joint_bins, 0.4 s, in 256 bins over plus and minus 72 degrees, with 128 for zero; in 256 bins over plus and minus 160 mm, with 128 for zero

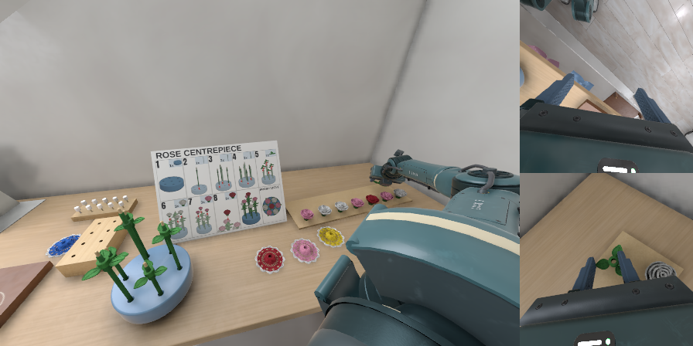R joints 98 103 -117 51 -95 31 24, 219 -912 55, 29 -64 -71, -91 -41 -1, 40. L joints 126 79 -109 124 -75 100 -134, 338 331 189, 0 0 -100, 0 100 0, 110. Torso joints 324. Base. Head -43 30. Camera 96 -61 477, 64 -59 -50, -68 -73 0

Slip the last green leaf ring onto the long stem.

121 154 153 175 128 137 102 3 128 128 128 128 128 128 128 255 128 128 128 128 128 128
